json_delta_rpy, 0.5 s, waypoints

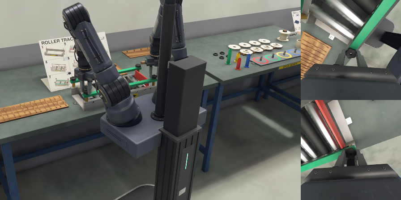R 309 -277 119, 0 0 -100, -46 -89 0, 33. L 382 141 119, 0 0 -100, -94 -33 0, 33. Base. Camera -982 1002 981, 62 -61 -49, -67 -74 6

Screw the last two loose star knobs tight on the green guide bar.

{"right": {"position": {"x": 0.3, "y": 0.6, "z": -0.6}, "rotation": {"roll": -0.3, "pitch": 0.0, "yaw": -61.4}, "grip": 0.25}, "left": {"position": {"x": -0.3, "y": -0.3, "z": -0.4}, "rotation": {"roll": 0.0, "pitch": 0.0, "yaw": -53.7}, "grip": 0.25}, "base": {"forward": 0.1, "left": 0.1, "turn_left": 0.0}}
